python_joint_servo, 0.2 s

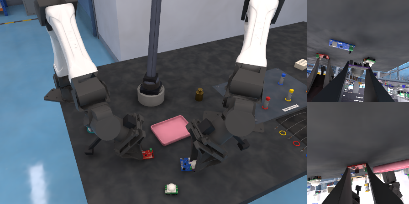R joints 43 18 117 20 47 -56, 279 32 13, -25 71 -66, -94 -33 0, 29. L joints 7 -20 145 25 54 -48, 303 197 45, 33 -63 -70, 90 44 2, 31. Camera 741 186 590, -76 -18 -62, -23 97 0
right.servo_j([0.758, 0.310, 2.046, 0.356, 0.813, -0.978])
right.gripper.move(0.029)
left.servo_j([0.116, -0.342, 2.532, 0.439, 0.942, -0.842])
left.gripper.move(0.031)

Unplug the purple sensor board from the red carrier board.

right.gripper.move(0.019)
left.servo_j([-0.060, -0.275, 2.506, 0.484, 0.876, -0.988])
left.gripper.move(0.021)
